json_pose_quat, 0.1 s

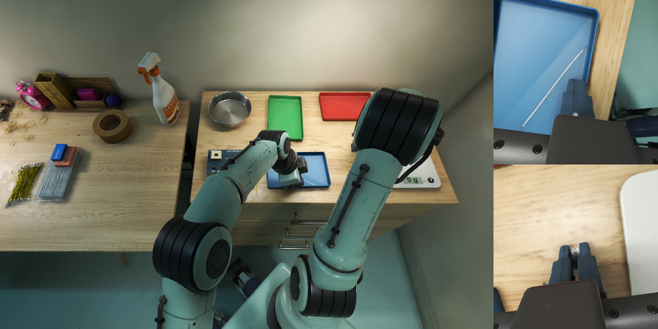R 68 -618 16, 24 -24 -94, -71 -70 0, 11. L 121 -379 29, -29 -31 -91, -72 69 0, 0. Camera 4 -45 714, 34 -34 -88, -71 -71 0
{"right": {"position": [0.068, -0.618, 0.016], "rotation": [0.067, 0.908, -0.380, 0.160], "gripper": 0.011}, "left": {"position": [0.121, -0.379, 0.029], "rotation": [0.198, 0.384, -0.897, 0.087], "gripper": 0.000}}

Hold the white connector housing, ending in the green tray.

{"right": {"position": [0.067, -0.619, 0.014], "rotation": [0.067, 0.909, -0.380, 0.160], "gripper": 0.010}, "left": {"position": [0.130, -0.383, 0.039], "rotation": [0.178, 0.361, -0.912, 0.082], "gripper": 0.015}}
